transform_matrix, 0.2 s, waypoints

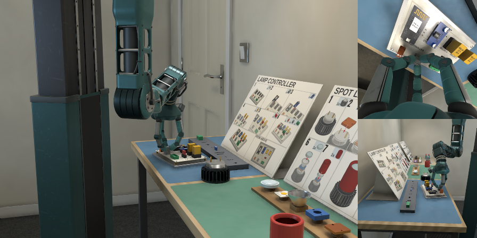R 59 277 46, 2 -2 -100, 68 -73 3, 12, tips 0 -13 150, 12 7 151, -14 8 150. Base. Camera 508 -1041 378, -29 94 -17, 96 29 -1
matrix: 0.730 0.683 0.025 0.059 0.683 -0.730 -0.020 0.277 0.004 0.031 -0.999 0.046; gripper: 0.012; thumb: 0.000 -0.013 0.150; index: 0.012 0.007 0.151; middle: -0.014 0.008 0.150
base: 0.000 0.000 0.000

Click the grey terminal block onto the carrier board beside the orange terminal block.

matrix: 0.729 0.684 0.023 0.059 0.684 -0.729 -0.031 0.276 -0.005 0.039 -0.999 0.039; gripper: 0.009; thumb: 0.000 0.008 0.138; index: -0.016 -0.009 0.130; middle: 0.014 -0.008 0.130
